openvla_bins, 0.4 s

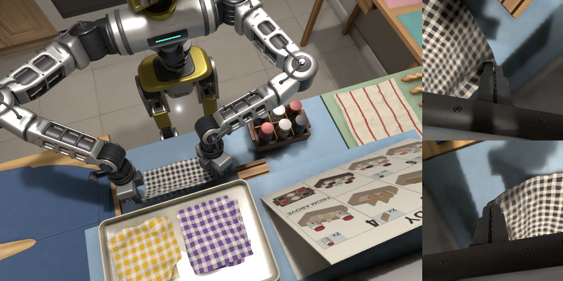R -231 182 865, 13 66 74, -25 -70 67, 2. L 20 111 884, 13 66 74, 66 49 -56, 2. Base. Camera 1849, -4 -39 -92

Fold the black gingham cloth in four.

135 153 138 125 129 128 0 134 153 137 123 129 126 5 128 128 128
